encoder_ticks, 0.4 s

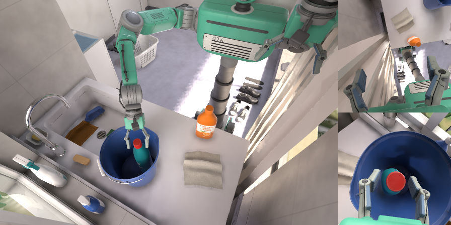R joints 109 25 54 70 -71 -36 13, 748 -202 249, 52 27 -81, 45 -89 -1, 62. L joints 146 10 50 53 -33 -108 31, 523 186 620, 0 0 -100, 0 -100 0, 116. Torso joints 491. Camera 986 92 947, -51 -28 -81, -43 90 -5
3293,2335,2664,2846,1240,1633,2199,62,3712,2167,2617,2646,1667,823,2398,116,491

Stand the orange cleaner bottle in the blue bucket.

3325,2351,2661,2875,1244,1624,2202,62,3713,2168,2617,2649,1668,824,2399,116,491
